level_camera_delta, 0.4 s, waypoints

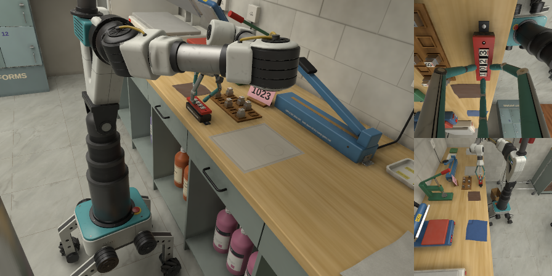R 8 497 1032, -18 93 32, -98 -19 0, 38, tips 0 -25 200, 22 13 200, -22 13 200. Base. Camera 1424, 5 55 83, 100 -8 0

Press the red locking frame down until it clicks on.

R500502498500501499479t500510498i488493497m512493497 B500501500
